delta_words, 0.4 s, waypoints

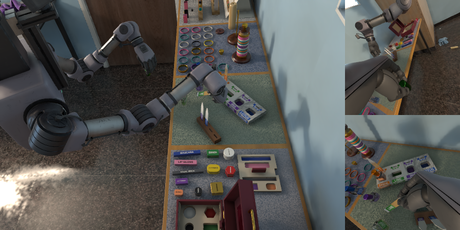R 76 943 910, -50 66 55, 83 55 9, 0, tips 15 42 124, 21 53 125, 5 53 125, -12 42 56, -28 39 52. L -236 944 1101, 5 100 -6, -57 8 82, 13, tips 15 -32 124, 22 -60 125, 5 -60 125, -11 -55 122, -30 -56 110. Base. Camera 1083, -8 77 64, 99 11 0

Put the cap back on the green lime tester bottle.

R right 1 near 1 open 1t502514495i499491496m500494498r500499500l500500500 L right 1 close 13t502478492i499512496m500512494r500500500l500500500 B529485388
